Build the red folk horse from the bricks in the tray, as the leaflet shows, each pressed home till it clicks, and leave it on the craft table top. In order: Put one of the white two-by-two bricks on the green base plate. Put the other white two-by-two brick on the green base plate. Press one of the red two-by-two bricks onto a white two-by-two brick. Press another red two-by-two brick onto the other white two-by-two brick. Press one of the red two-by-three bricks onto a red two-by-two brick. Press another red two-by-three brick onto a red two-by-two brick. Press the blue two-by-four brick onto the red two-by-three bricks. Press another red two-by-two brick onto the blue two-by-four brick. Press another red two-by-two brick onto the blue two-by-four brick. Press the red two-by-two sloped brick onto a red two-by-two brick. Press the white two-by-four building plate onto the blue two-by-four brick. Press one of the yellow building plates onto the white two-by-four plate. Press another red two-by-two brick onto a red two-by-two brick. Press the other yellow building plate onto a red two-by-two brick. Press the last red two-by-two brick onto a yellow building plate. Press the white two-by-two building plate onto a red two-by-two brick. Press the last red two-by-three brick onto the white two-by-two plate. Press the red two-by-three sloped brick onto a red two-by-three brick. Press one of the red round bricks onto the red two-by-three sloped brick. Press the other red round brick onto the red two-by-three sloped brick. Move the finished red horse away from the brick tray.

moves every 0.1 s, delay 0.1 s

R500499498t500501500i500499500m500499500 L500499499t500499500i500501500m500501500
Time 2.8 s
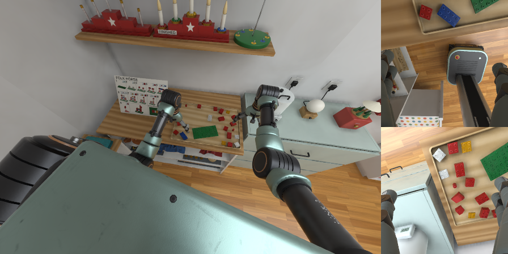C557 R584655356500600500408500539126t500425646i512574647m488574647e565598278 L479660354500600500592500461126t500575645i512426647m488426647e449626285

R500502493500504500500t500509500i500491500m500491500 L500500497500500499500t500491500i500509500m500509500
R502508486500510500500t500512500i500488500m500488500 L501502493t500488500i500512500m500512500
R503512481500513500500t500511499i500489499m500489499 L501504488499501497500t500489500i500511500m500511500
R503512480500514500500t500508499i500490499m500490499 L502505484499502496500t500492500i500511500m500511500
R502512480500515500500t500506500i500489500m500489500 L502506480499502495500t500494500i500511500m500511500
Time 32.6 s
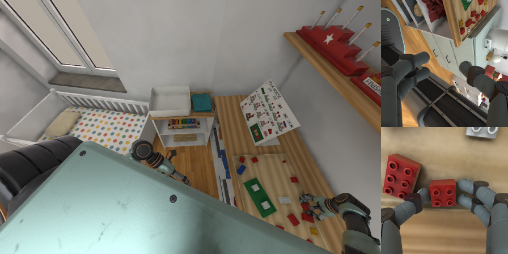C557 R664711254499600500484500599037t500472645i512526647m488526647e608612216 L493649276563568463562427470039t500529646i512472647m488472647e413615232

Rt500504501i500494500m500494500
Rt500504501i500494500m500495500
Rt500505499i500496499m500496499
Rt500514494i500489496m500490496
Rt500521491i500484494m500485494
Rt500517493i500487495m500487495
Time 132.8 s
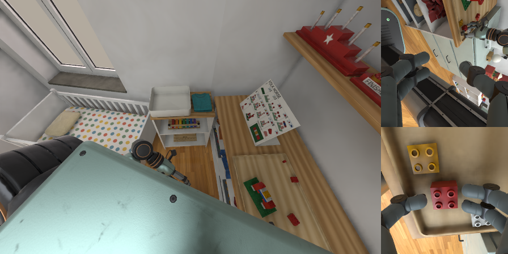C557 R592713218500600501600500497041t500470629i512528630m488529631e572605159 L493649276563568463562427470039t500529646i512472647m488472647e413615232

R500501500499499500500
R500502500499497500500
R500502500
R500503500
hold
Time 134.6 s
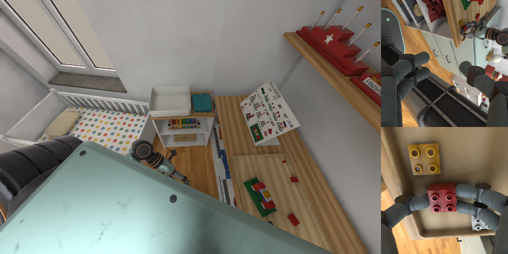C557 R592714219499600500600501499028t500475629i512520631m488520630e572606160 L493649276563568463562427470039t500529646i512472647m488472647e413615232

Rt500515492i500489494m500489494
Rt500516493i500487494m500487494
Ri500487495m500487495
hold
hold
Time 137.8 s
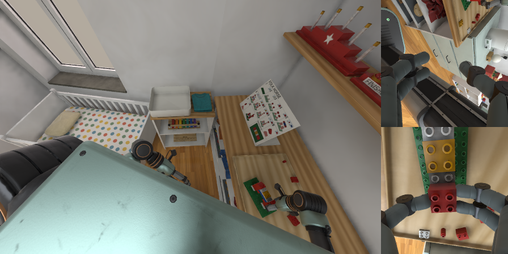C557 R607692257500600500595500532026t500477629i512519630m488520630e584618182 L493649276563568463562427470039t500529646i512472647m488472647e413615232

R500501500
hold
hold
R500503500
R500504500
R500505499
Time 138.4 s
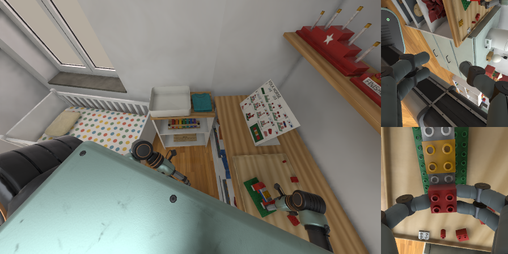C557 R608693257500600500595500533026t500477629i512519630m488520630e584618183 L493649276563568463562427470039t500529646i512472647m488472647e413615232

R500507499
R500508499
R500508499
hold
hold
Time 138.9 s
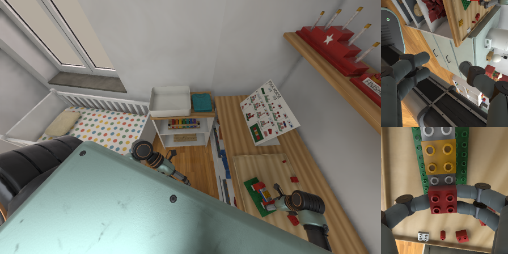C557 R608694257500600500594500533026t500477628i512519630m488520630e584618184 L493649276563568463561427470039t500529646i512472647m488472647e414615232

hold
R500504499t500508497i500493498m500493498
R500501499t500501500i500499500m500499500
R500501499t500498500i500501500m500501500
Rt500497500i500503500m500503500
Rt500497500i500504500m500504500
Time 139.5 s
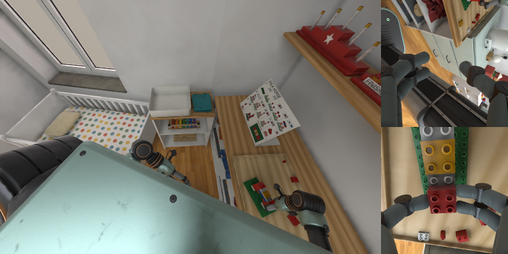C557 R607694256500600500595500533030t500474628i512521630m488521630e584618183 L493649276563568463562427470039t500529646i512472647m488472647e413615232

R499497499499499500500t500495500i500508500m500507500
R497486497500495500500t500497501
R494475493500490500500
R491476487500485500500m500502501
R488482484500480500500
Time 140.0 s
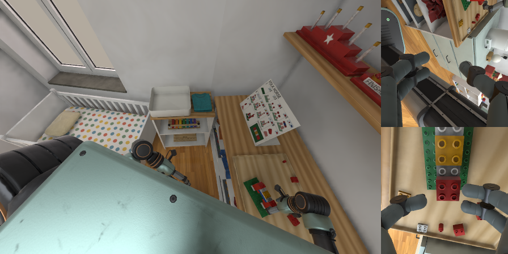C557 R605686253500600500589500546041t500470629i512529630m488528630e588613177 L493649276563568463562427470039t500529646i512472647m488472647e413615232

R484492480500474500500
R482501476500469500500
R481511475500468500500
R481518475500468500500
R481526475500468500500
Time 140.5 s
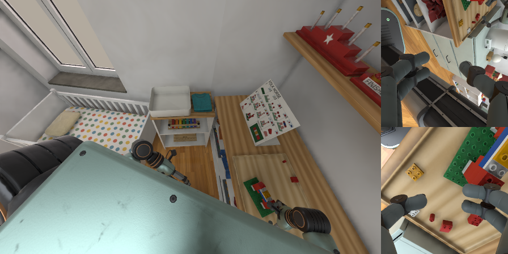C557 R596689241500600500551500586042t500470629i512529630m488529631e583607166 L493649276563568463562427470039t500529646i512472647m488472647e413615232

R481532476500468500500
R483533480500472500500
R487531483500477500500
R491524487500483500500
R493517491500488500500
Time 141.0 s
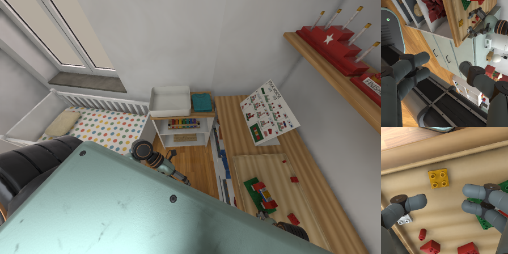C557 R588705231500600500506500600042t500470629i512529630m488529631e568610163 L493649276563568463562427470039t500529646i512472647m488472647e413615232

R496509496500494500500
R499502499500498500500
hold
hold
R501504501
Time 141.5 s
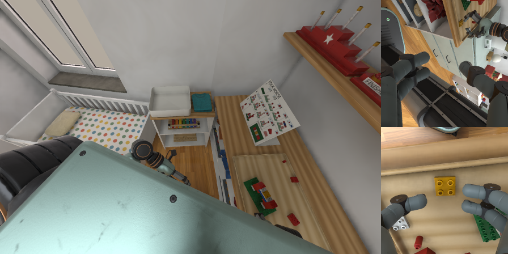C557 R587707229500600500500500600042t500470629i512529630m488529631e566610163 L493649276563568463562427470039t500529646i512472647m488472647e413615232

R501510501
R501514501
R500515501
R499513501
R500510501
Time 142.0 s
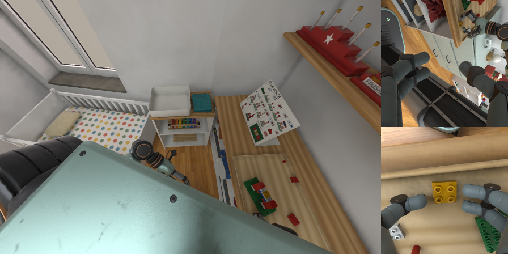C557 R587714230500600500500500600042t500470629i512529630m488529631e564613167 L493649276563568463562427470039t500529646i512472647m488472647e413615232

R500505500
hold
R500500500
hold
Rt500505500i500496500m500496500
Rt500506500m500495500
Ri500496500m500495500
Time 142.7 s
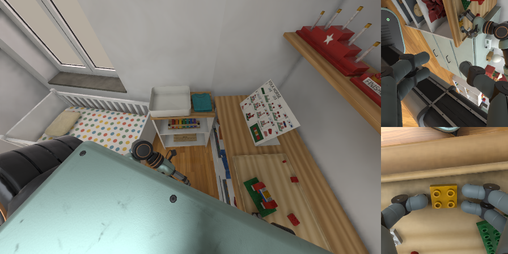C557 R588716230500600500500500600035t500474629i512526630m488526631e564614168 L493649276563568463562427470039t500529646i512472647m488472647e413615232

Rt500503500i500496500m500495500
Ri500496500m500495500
Rt500502500i500496500m500495500
Rt500497500i500496501m500501500
Rt500499500i500500501m500499500
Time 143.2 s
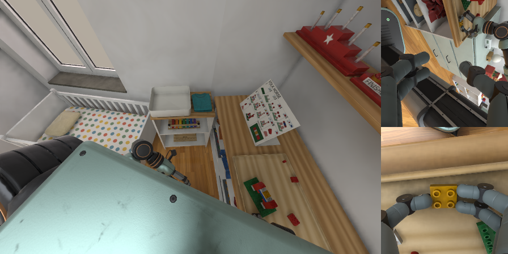C557 R588716230500600500500500600029t500476630i512522630m488521631e564614168 L493649276563568463562427470039t500529646i512472647m488472647e413615232

Rt500502499i500499500m500498499
Rt500506498i500498498m500495498
Rt500507497i500496498m500495498
hold
Rt500504499i500497499m500496499
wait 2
R502483503500504500500t500503499i500498499m500497499
R505466507500510500500
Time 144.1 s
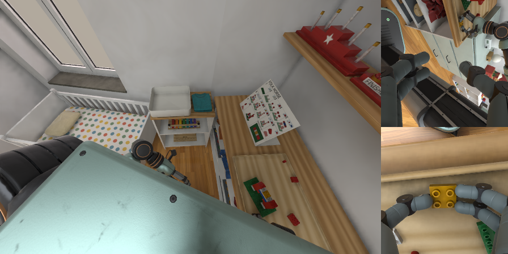C557 R588715230500600500501500600026t500477629i512520630m488520630e565613167 L493649276563568463562427470039t500529646i512472647m488472647e413615232

R509461511500515500500
R512462516500520500500t500504499i500498500m500496499
R515464520500526501500
R517468523500530501500t500505498i500497499m500495499
R518471525500532500500t500506497i500496498m500494498
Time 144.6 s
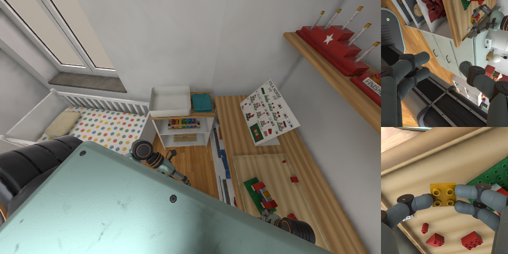C557 R594695238500600500537500593025t500477630i512520630m488520631e580609166 L493649276563568463562427470039t500529646i512472647m488472647e413615232

R518475525499532500500t500507497i500495498m500493497
R518480525500532500500
R518483524500532500500
R515490520500527500500
R512497517500522500500
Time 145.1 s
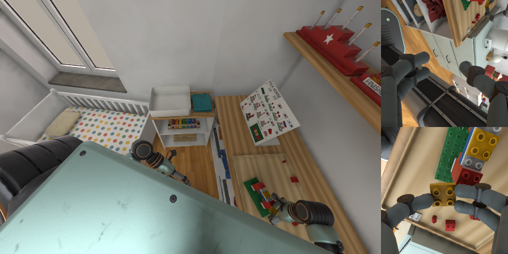C557 R604683251500600500583500556025t500477630i512520630m488519631e590611175 L493649276563568463562427470039t500529646i512472647m488472647e413615232

R508502513500517500500
R506504509500512500500
R503506504500506500500
R501507501
R499505500
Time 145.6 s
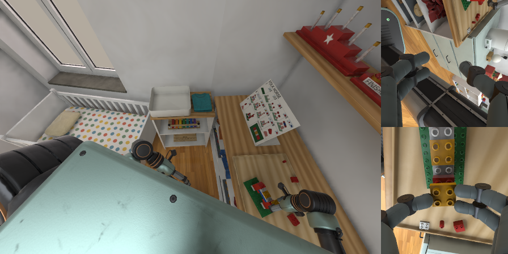C557 R607685256499600500594501535025t500477630i512520630m488519631e589615181 L493649276563568463562427470039t500529646i512472647m488472647e413615232

hold
hold
R500499499
hold
hold
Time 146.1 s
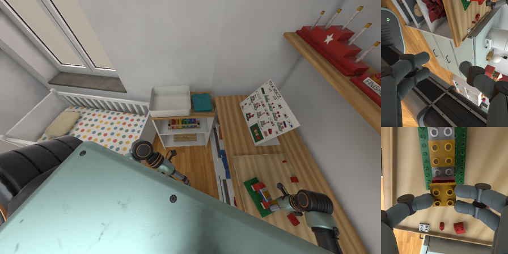C557 R607686256500600500594500535025t500477630i512520630m488519631e588615181 L493649276563568463562427470039t500529646i512472647m488472647e413615232

R499501500499501499500
R500503500
R500503500499501499500
R500502500
R499503500500500500500
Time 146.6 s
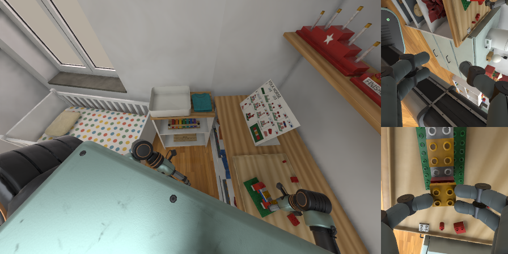C557 R608688256501600498594500534025t500477630i512520630m488519631e586617182 L493649276563568463562427470039t500529646i512472647m488472647e413615232

R499503499
R500501499
hold
hold
R500502500
R500504500
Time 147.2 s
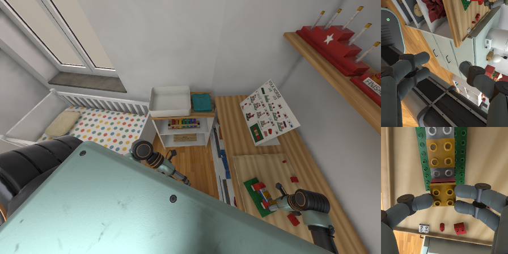C557 R608689256501600498594500534025t500477630i512520630m488519631e586617182 L493649276563568463562427470039t500529646i512472647m488472647e413615232

R500505500
R500507500
R500508500
R500507499
R500507499
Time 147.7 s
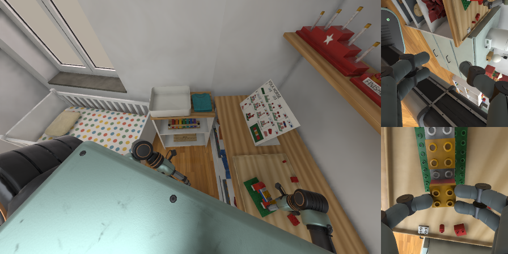C557 R608690257501600499594499534026t500477629i512520629m488520630e586617183 L493649276563568463561427470039t500529646i512472647m488472647e414615232

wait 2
R500504499t500504499i500497500m500496500
R500501499t500500501i500499500m500499500
R500500499t500498500i500501500m500501500
Rt500497500i500503500m500503500
Rt500495500i500505500m500505500
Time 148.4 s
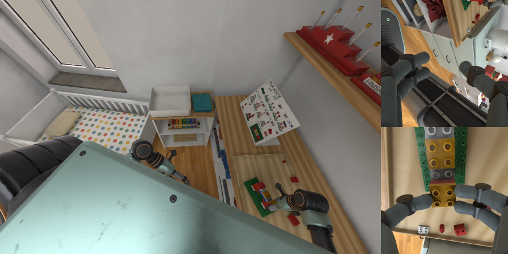C557 R608690256501600498594500534027t500476629i512520629m488520630e585617182 L493649276563568463562427470039t500529646i512472647m488472647e413615232

R499500500
Rt500498500i500504500m500504500
Ri500503501
Rm500502501
hold
R500498500500501500500
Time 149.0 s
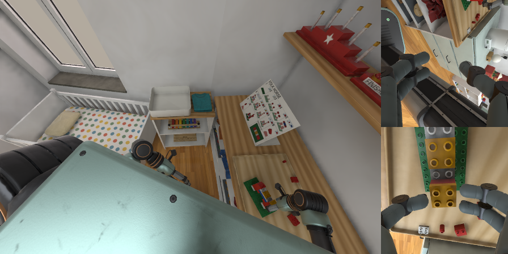C557 R608690256501600498594500534037t500472629i512526630m488526630e585617182 L493649276563568463562427470039t500529646i512472647m488472647e413615232

R505491503500505500500
R510484506500510500500
R517483510500517500500
R523485514500523500500
R530488518500530500500
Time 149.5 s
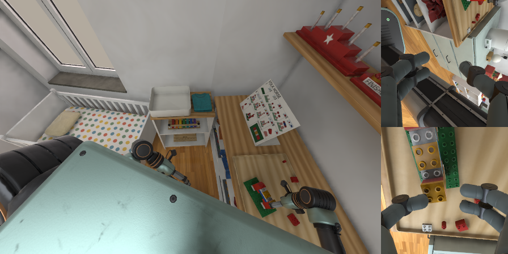C557 R613684260501600498599500515037t500472629i512526630m488526631e593615186 L493649276563568463562427470039t500529646i512472647m488472647e413615232

R534490520501534500500
R535491521501536500500
R535491522500537499500
R536491522500537499500
R536491521500536499500
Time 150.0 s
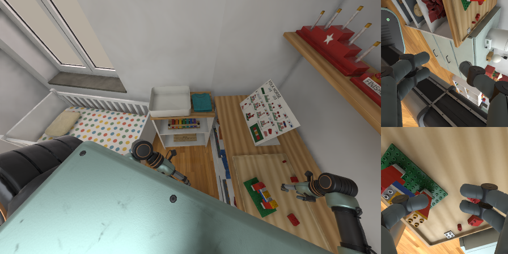C557 R632679271500600499587500451037t500472629i512526630m488526631e602614200 L493649276563568463562427470039t500529646i512472647m488472647e413615232

R536491521500537499500
R536491522501537499500
R535491521501536499500
R534491521500536499500
R529492518500531499500
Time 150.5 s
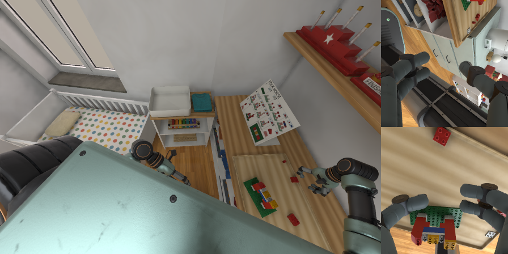C557 R652675283499600500535500407037t500472629i512526630m488526631e609611219 L493649276563568463562427470039t500529646i512472647m488472647e413615232

R525492515500526499500
R518494510500519499500
R511496507501513499500
R505497503500507499500
R501498500
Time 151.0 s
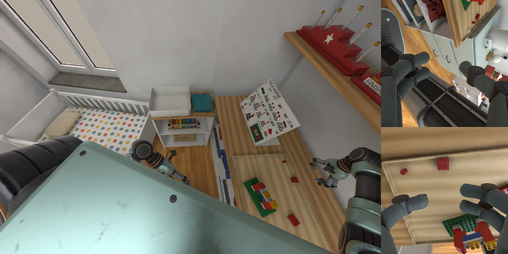C557 R663672289500600500497500400037t500472629i512526630m488526631e611607230 L493649276563568463562427470039t500529646i512472647m488472647e412615231

hold
hold
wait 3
R499498498
hold
hold
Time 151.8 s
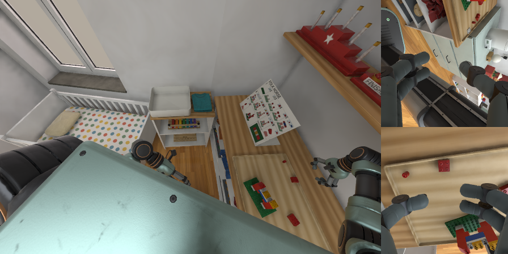C557 R663672289500600499496499400037t500472629i512526630m488526631e611607229 L493649276563568463562427470039t500529646i512472647m488472647e413615232

hold
R498501500 L499501499
R498505500e500507500 L499506499e500507500
R499512499e500514499 L499513499e500514501
R500518499e500519499 L499518500e500519501
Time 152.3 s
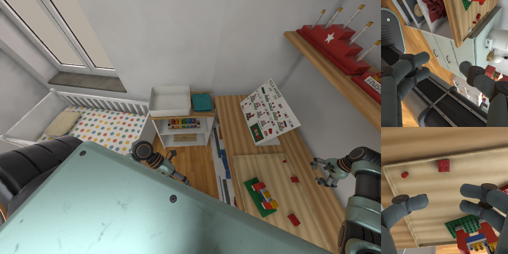C557 R663672289500600499496499400037t500472629i512526630m488526631e611607230 L493649276563568463562427470039t500529646i512472647m488472647e413615231

R499522500e500520501 L499523500e501521500
R499523500e499521501 L499524499e502521499
R499522499e500521500 L499523499e502521499
R499521499e500521500 L499522499e501521500
R499519499e500520500 L499519499e500520501
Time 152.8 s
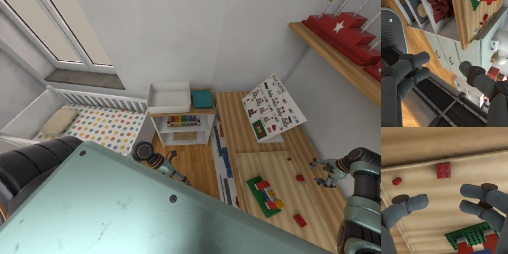C557 R663674289500600499496499400037t500472629i512526630m488526631e611608230 L493651276563568463562427470039t500529646i512472647m488472647e413615231

R499518500e500520500 L499519499e500520501
R499518500e500520500 L499519500e500521501
R499518500e501520499 L499518500e500520501
R499518499e500520499 L499518499e500520501
R499519499e500521499 L499520499e500521500
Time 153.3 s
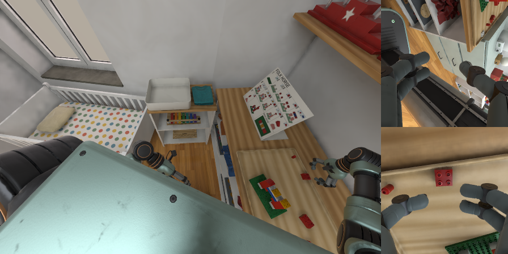C557 R663674289500600499496499400037t500472629i512526630m488526631e611608230 L493651276563568463562427470039t500529646i512472647m488472647e413615231

R500519499e500520500 L499521499e500521500
R500517499e501520499 L499519499e499521501
R499512500e502519498 L499513500e497520503
R499505500 L499505500
hold
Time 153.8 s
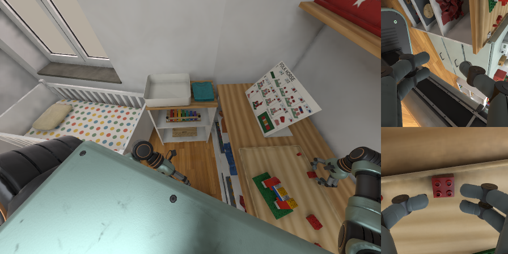C557 R663672289500600499496499400037t500472629i512526630m488526631e611607229 L493649276563568463562427470039t500529646i512472647m488472647e412615232

hold
hold
L499500499
hold
R499503500501500500500
R498507500
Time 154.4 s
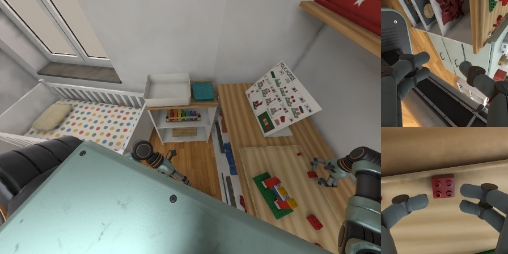C557 R663672289500600500496500400037t500472629i512526630m488526631e611607230 L493649276563568463562427470039t500529646i512472647m488472647e413615232

R498511500
R499513499
R499512499
R499509500
R499505500
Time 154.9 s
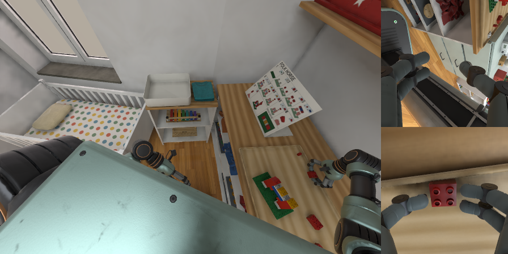C557 R663679289500600500496500400037t500472629i512526630m488526631e610608231 L493649276563568463562427470039t500529646i512472647m488472647e413615232

hold
hold
hold
Rt500506500i500495500m500495500
hold
Ri500495500m500495500
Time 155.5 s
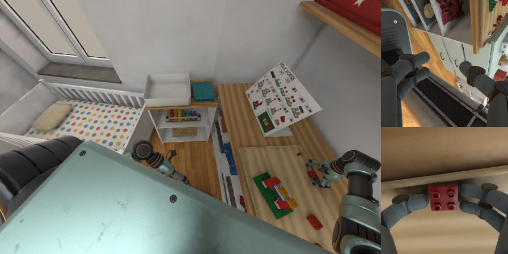C557 R663680289500600500496500400032t500475629i512524630m488524631e610608232 L493649276563568463562427470039t500529646i512472647m488472647e413615232

Rt500498500i500495500m500498500
Rt500502498i500497498m500496498
Rt500509495i500493496m500492496
Rt500516492i500490494m500488494
Rt500514494
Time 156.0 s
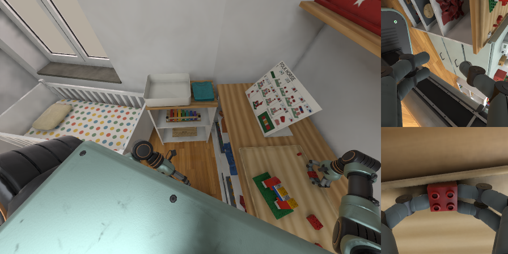C557 R663680289500600500496500400026t500477628i512520629m488521630e610608232 L493649276563568463562427470039t500529646i512472647m488472647e413615232

Rt500515494i500488496m500487495
Rt500515493
hold
Ri500488495
hold
R499495500
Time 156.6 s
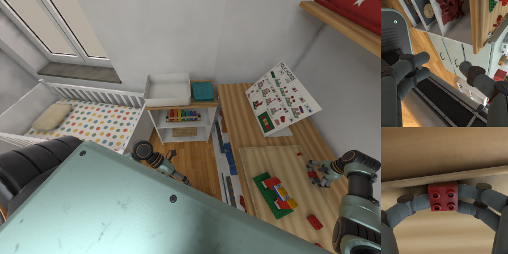C557 R663680289500600500496500400026t500478629i512520630m488520630e610608232 L493649276563568463562427470039t500529646i512472647m488472647e413615232

R499485500
R499478499
R499479499
R500486499
R500493499
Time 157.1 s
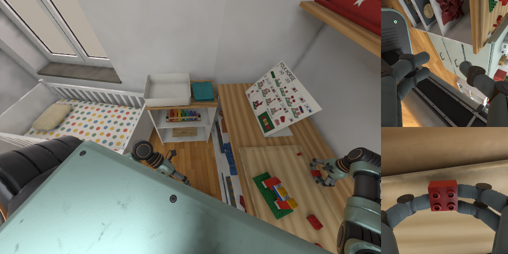C557 R663672290500600500496500400026t500478629i512520630m488520630e611607229 L493649276563568463562427470039t500529646i512472647m488472647e413615232

hold
hold
hold
B502503496
B506508488
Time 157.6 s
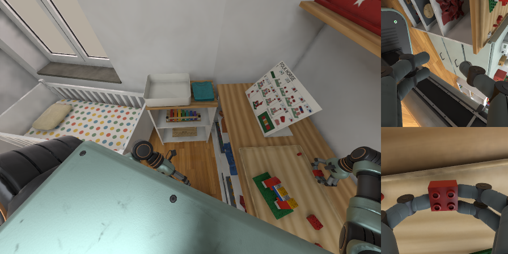C557 R663671290500600500496500400026t500478629i512520630m488520630e611607229 L493649276563568463562427470039t500529646i512472647m488472647e412615232

B512514479
B517520469
B522526460
B527531451
B531535444
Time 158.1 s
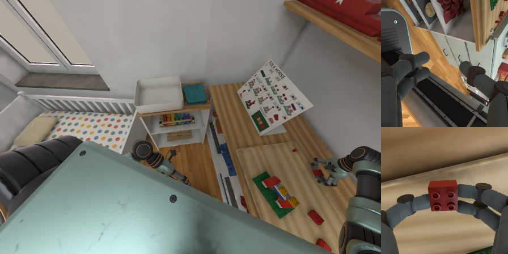C557 R663671290500600500496500400026t500478629i512520630m488520630e611607230 L493649276563568463562427470039t500529646i512472647m488472647e412615232

B535539437
B538542433
B541544428
B543546425
B545548421
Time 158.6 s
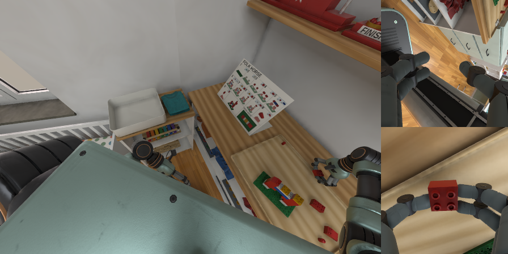C557 R663671290500600500496500400026t500478629i512520630m488520630e612607230 L493649276563568463562427470039t500529646i512472647m488472647e413615232

B545549420
B544548421
B544547423
B544547423
R500500500 B540544429
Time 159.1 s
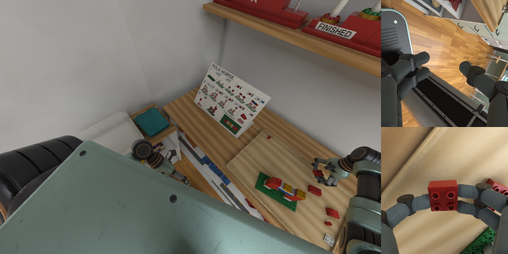C557 R663671289500600500496500400026t500478629i512520630m488520630e612607229 L493649276563568463562427470039t500529646i512472647m488472647e413615232

B538542432
B534538438
B530533446
B525528455
B520523464
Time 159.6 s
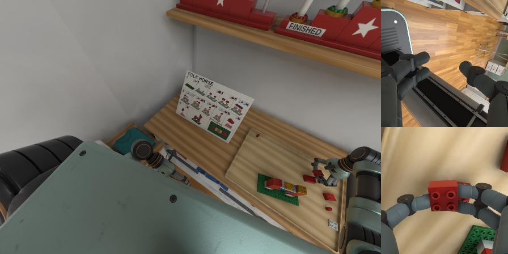C557 R663671289500600500496500400026t500478629i512520630m488520630e612607228 L493649276563568462561427470039t500529646i512472647m488472647e413615231

B515518471
B510512480
B504505491
hold
hold
